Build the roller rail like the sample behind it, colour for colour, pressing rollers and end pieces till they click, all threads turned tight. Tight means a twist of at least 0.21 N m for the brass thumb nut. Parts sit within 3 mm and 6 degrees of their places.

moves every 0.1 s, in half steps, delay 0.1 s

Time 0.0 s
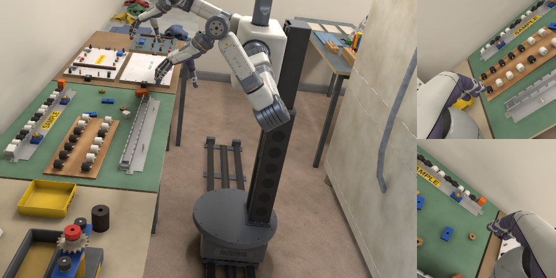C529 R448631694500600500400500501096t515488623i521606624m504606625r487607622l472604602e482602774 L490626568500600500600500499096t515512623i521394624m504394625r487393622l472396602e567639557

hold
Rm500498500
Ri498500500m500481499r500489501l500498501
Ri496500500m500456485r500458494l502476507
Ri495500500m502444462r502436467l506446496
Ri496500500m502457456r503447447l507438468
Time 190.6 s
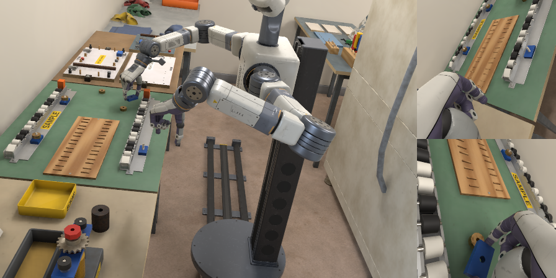C529 R443691677499600500445500417030t515516624i515578625m506544564r490541557l479540551e513632754 L488648519500600500576500435041t515492625i515414626m506457575r490459566l479461559e581623489

R596492476500422498500e511500509
R584498479500432498500m500501500r500502499l500501500
R558506482500450498500
R535510489498470498500
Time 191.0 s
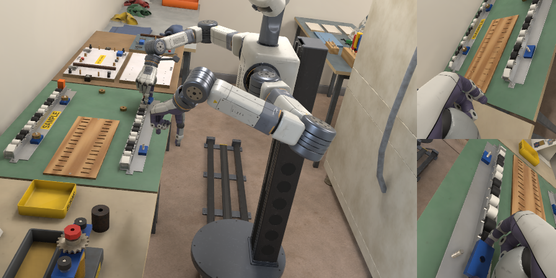C529 R461690672499600500491500400030t515516624i515578625m506545563r490543556l478542551e515633755 L488648519500600500576500435041t515492625i515414626m506457575r490459566l479461559e581623489

R516508496
R506504499500496498500
hold
hold
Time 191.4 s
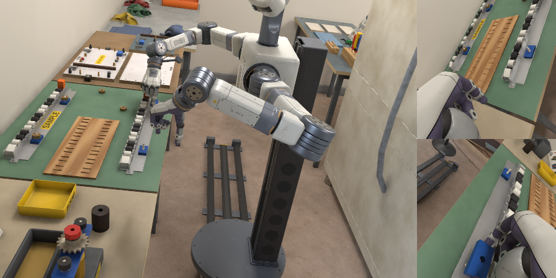C529 R464692671500600500501500400031t515516624i515578625m506545563r490543556l478542551e515634755 L488648519500600500576500435041t515492625i515414626m506457575r490459566l479461559e581623489

R498502500
R498504500500500498500
R500510500
R500512500
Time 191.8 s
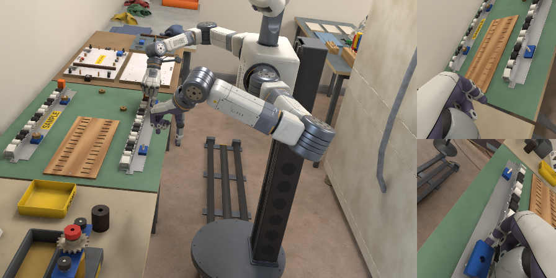C529 R463692671501600500501500400031t515516624i515578625m506545563r490543556l478542551e514634755 L488648519500600500576500435041t515492625i515414626m506457575r490459566l479461559e581623489

hold
hold
hold
R500512500
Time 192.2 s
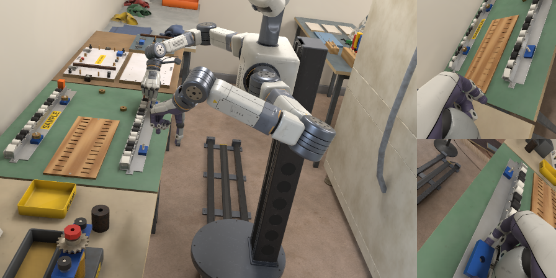C529 R463694671501600500501500400031t515516624i515578625m506545563r490543556l478542551e514634755 L488648519500600500576500435041t515492625i515414626m506457575r490459566l479461559e581623489

R500524500
R500530500
R500526500
R500522500t500515498i502484498
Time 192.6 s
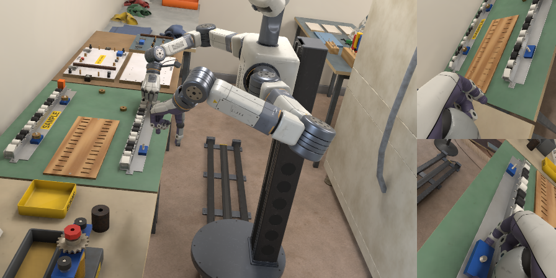C529 R463699671501600500501500400031t515516624i515578625m506545563r490543556l478542551e514637754 L487648519500600500576500435041t515492625i515414626m506457575r490459566l479461559e581623489

R500516500
R500508500
hold
hold
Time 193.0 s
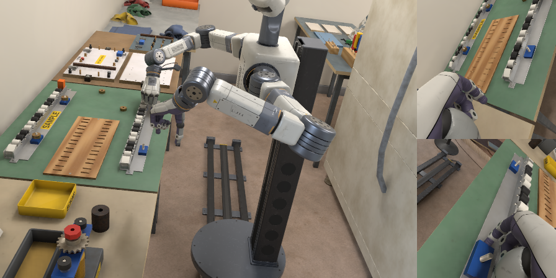C529 R464701671501600500501500400031t514516624i515578626m506545563r490543556l478542551e514638754 L488648519500600500576500435041t515492625i515414626m506457575r490459566l479461559e581623489

Rt500511498i501488498
Rt500504500i500496500
Rt500499500i500501500
Rt500497500i500503500
Rt500495500i500505500
Rt501493500i500508500m500499505r500498504l501498503
Rt501495500i500505500m500498507r500499503l500499503
